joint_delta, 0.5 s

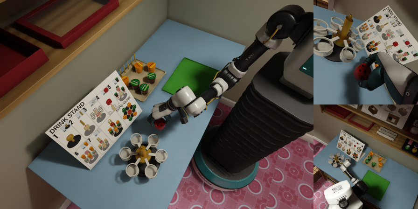R joints 8 13 99 -10 -78 39, 469 -365 921, 0 0 -100, 79 -61 0, 50, tips 15 14 124, 24 79 125, 7 79 125, -10 43 56, -22 42 51. Torso joints 459. Base. Camera 773 -82 1745, -38 -38 -84, -71 70 0

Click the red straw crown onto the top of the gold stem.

R713408366355381561486t503530493i498484497m499485496r500500500l500500500 B500500500
